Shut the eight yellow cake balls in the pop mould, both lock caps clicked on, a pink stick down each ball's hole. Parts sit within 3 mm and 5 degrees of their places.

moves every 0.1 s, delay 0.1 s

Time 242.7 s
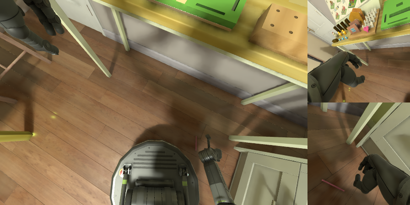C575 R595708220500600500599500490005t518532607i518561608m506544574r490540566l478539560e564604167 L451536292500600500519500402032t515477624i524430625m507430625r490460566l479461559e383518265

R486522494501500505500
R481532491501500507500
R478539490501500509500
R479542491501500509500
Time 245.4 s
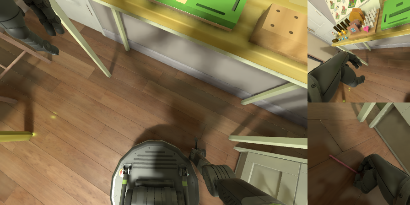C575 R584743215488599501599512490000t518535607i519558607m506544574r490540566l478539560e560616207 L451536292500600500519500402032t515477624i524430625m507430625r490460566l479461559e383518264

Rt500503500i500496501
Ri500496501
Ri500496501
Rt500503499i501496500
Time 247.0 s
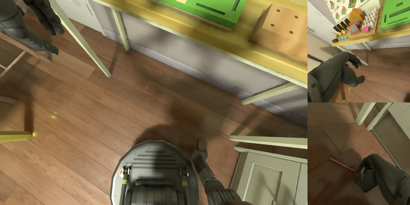C575 R583736215488599501599512490000t518539606i519554608m506544567r490540559l479539554e560613188 L451536292500600500519500402032t515477624i524430625m507430625r490460566l479461559e383518265

hold
Rm500501499r499501499l500501499
hold
hold
R500495501
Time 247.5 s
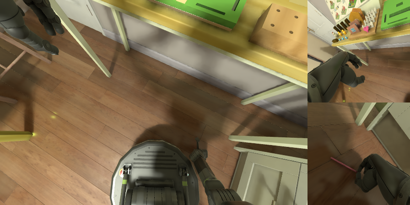C575 R583736215488599501599512490000t517539606i519554608m506545565r490541558l478541552e560613187 L451536292500600500519500402032t515477624i524430625m507430625r490460566l479461559e383518264

R500490504
R501483507
R501479509
R502477512
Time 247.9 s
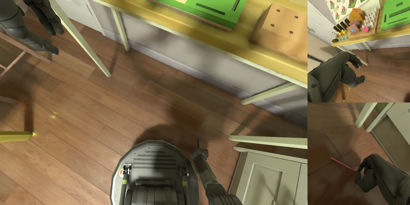C575 R584731218488599501599512490000t517539606i519554608m506545565r490541558l478541552e560611182 L451536292500600500519500402032t515477624i524430625m507430625r490460566l479461559e383518264

R502478514
R502479516
R502480516
R502478514
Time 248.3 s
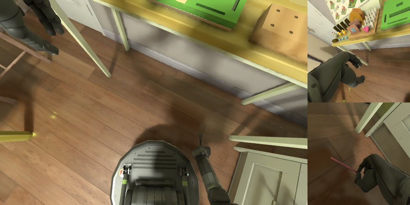C575 R584723223488599501599512490000t517539606i519554608m506545565r490541558l478541552e561610177 L451536292500600500519500402032t515477624i524430625m507430625r490460566l479461559e383518264

R501477510
R500480504
R500485502
R500491500
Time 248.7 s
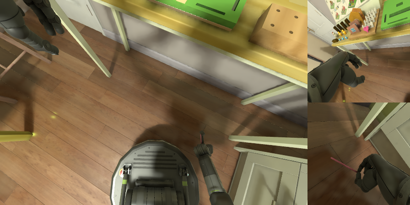C575 R585715226488599501599512490000t517539606i519554608m506545565r490541558l478541552e561608173 L451536292500600500519500402032t515477624i524430625m507430625r490460566l479461559e383518265

R500496500
hold
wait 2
R500499500 L500498499
R500495502e499497501 L500493498e500496499
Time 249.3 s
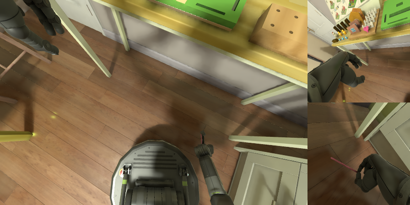C575 R585714226488599501599512490000t517539606i519554608m506545565r490541558l478541552e561607172 L451536292500600500519500402032t515477624i524430625m507430625r490460566l479461559e383518264

R500488504501500500500e498490502 L500485497501500500500e501490496
R500480505e497482503 L501477496e501482493
R500475503501501500500e496476502 L501472496501500500500e502479492
R500470502501501500500e496474500 L501469498501500500500e504478493
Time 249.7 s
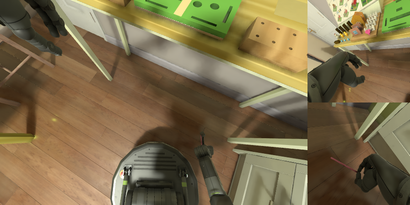C571 R585717233488599503599513490000t517539606i519554608m506545565r490541558l478541552e560611178 L451538296500600501519501402032t515477624i524430625m507430625r490460566l479461559e384521267

R500471501e496473499 L500470499e504479493
R501474500e496474501 L500473499e503480492
R501476500t501503499i501496497r500501499e496475503 L500476499e502480491
R500476500e496474503 L500476500e502479491
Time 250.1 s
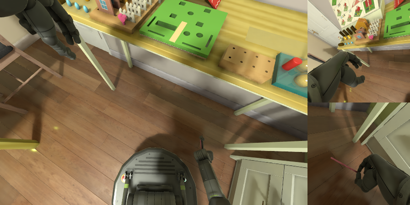C567 R585722242488599503599513489000t518539606i519554608m506545565r490541558l478541552e559617186 L451543305500600502519502402032t515477624i524430625m507430625r490460566l479461559e385529273

R500476499e497474502 L501476500e502479490
R500478499e497475504 L501478500e502479490
R500478499e497475503 L501478500e502480490
R500478499e496475503 L500479500e502481491
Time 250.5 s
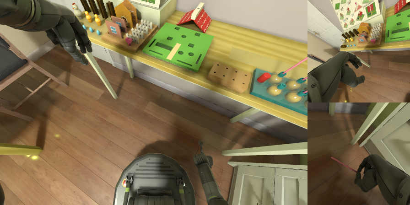C562 R585728250488599503599513489000t518539607i519554607m506545565r490542557l478541552e558621196 L451548313500600502519502402032t515477624i524430625m507430625r490460566l479461559e386535278

R500476498e496475502 L500477500e503481492
R500477497e496475503 L500478499e503482492
R500477497499500500500e495475503 L500478500500500500500e504482492
R500478498e495475504 L501479500e504484493
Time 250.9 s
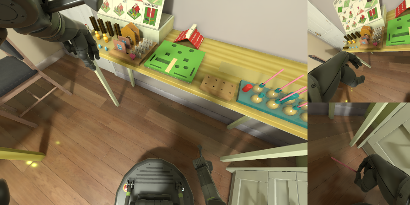C558 R585732257488599503599512489000t518539607i519554607m506545565r490542557l478541552e557625204 L451553321500600502519501402032t515477624i524430625m507430625r490460566l479461559e387541282

R500481497e495476506 L501482501499500500500e505486494
R500486497e496477510 L501487501e504490494
R500492496499500500500e495485509 L500494501e504499497
R500497497e496494505 L500498501500500500500e503504500
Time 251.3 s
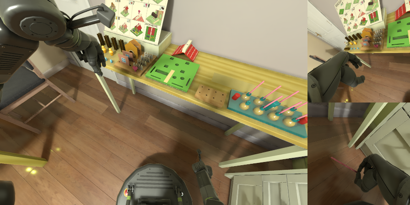C555 R586738263488599502599512489000t518539607i519554607m506545565r490542557l478541552e555627214 L452559328501600501519500402032t515477624i524430625m507430625r490460566l479461559e389548287

hold
R500499501
hold
hold
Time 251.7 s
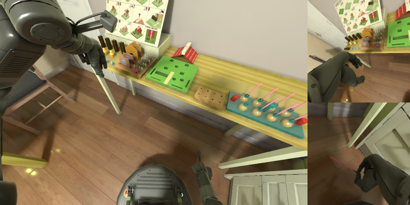C555 R585738262488599501599512489000t518539607i519554607m506545565r490542557l478541552e554627214 L452560328501600500519500402032t515477624i524430625m507430625r490460566l479461559e389549287

B500501499
B500505492
L500499499 B500513480
B500522466
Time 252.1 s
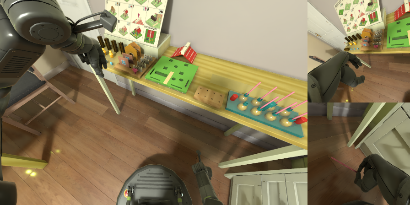C555 R585738262487599502599513489000t518539607i519554607m506545565r490542557l478541552e553627214 L451559328500600500519500402032t515477624i524430625m507430625r490460566l479461559e388549287

B501530454
B501538442
B502543434
B503547426
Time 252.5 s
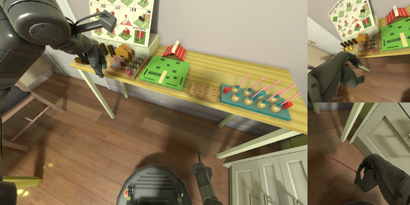C555 R585738262487599502599513489000t518539607i519554607m506545565r490542557l478541552e554627214 L452559328500600500519500402032t515477624i524430625m507430625r490460566l479461559e389549287

B503549424
B503551421
B503550422
B503547426
